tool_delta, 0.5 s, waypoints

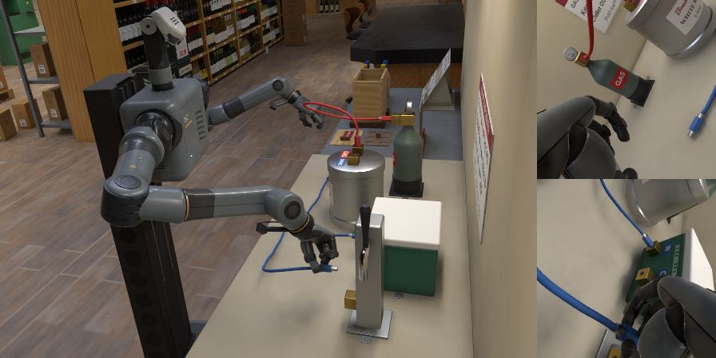R 74 744 1022, 22 90 -37, 54 20 82, 2, tips 15 32 106, 25 59 109, 6 41 78, -14 42 56. L 133 679 1907, 32 93 17, -74 13 66, 18, tips 17 -22 108, 26 -70 109, 6 -44 75, -13 -40 66. Base. Camera 872, -4 42 90, 100 9 0

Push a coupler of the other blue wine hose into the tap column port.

R509495568501505500498t506518492i499481487m500500500r500500500 L500500500t500500500i500499500m500500499r500500500 B500500500
